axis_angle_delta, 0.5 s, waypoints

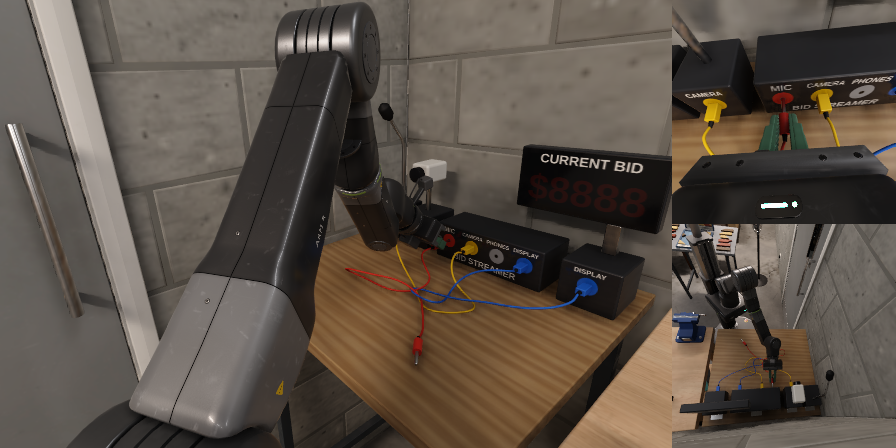R 775 -182 58, 60 -49 -63, -63 -77 0, 14. Base. Camera -73 -157 420, 91 23 -35, 23 -97 -5

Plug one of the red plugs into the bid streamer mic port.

position: 1.0 -0.8 0.0; gripper: 0.8
base: 0.0 0.0 0.0
